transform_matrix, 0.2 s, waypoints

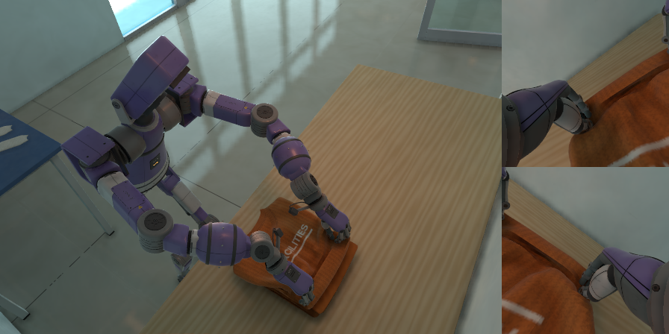R 737 -91 83, 10 0 -99, 99 2 10, 4, tips 15 37 124, 21 56 126, 4 56 125, -13 57 121. L 733 126 84, 10 0 -99, -99 -2 -10, 4, tips 15 -37 125, 21 -57 125, 4 -57 125, -13 -57 122. Base. Camera 948 -466 1134, -45 50 -74, 81 58 -10
right matrix: -0.023 0.994 0.103 0.737 1.000 0.023 0.000 -0.091 -0.003 0.103 -0.995 0.083; gripper: 0.004; thumb: 0.015 0.037 0.124; index: 0.021 0.056 0.126; middle: 0.004 0.056 0.125; ring: -0.013 0.057 0.121
left matrix: 0.015 -0.994 0.104 0.733 -1.000 -0.015 0.003 0.126 -0.002 -0.104 -0.995 0.084; gripper: 0.004; thumb: 0.015 -0.037 0.125; index: 0.021 -0.057 0.125; middle: 0.004 -0.057 0.125; ring: -0.013 -0.057 0.122
base: 0.000 0.000 0.000

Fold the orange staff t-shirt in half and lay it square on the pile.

right matrix: -0.023 0.994 0.103 0.737 1.000 0.023 0.000 -0.091 -0.003 0.103 -0.995 0.078; thumb: 0.015 0.038 0.125; index: 0.021 0.057 0.125; ring: -0.013 0.058 0.121
left matrix: 0.016 -0.994 0.104 0.733 -1.000 -0.016 0.004 0.126 -0.002 -0.104 -0.995 0.079
